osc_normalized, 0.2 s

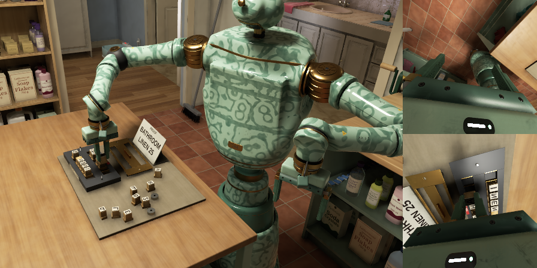R 448 -368 87, 0 0 -100, 93 -36 0, 20. L 396 322 182, 0 0 -100, 0 -100 0, 110. Base. Camera 1166 506 799, -73 -47 -49, -56 83 4

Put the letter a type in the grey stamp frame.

[0.000, 0.010, -0.045, 0.000, 0.000, 0.000, 0.84, 0.000, 0.000, 0.000, 0.000, 0.000, 0.000, -1.00, 0.000, 0.000, 0.000]
